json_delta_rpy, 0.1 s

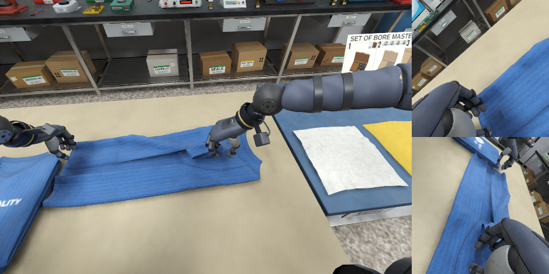R 451 -103 89, -3 -7 -100, 26 96 -8, 25, tips 15 27 124, 21 66 125, 4 67 125, -12 67 122, -28 68 109. L 538 400 64, -6 0 -100, -100 4 6, 25, tips 15 -27 124, 21 -67 126, 4 -67 126, -12 -67 122, -28 -69 109. Base. Head -7 49. Camera 128 -9 545, 66 -8 -75, -12 -99 0

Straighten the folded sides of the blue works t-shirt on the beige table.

{"right": {"position": {"x": 2.7, "y": -4.5, "z": 3.8}, "rotation": {"roll": -0.9, "pitch": 0.1, "yaw": -2.7}}, "left": {"position": {"x": -2.6, "y": -1.9, "z": 4.5}, "rotation": {"roll": 0.1, "pitch": 0.7, "yaw": -0.8}}}
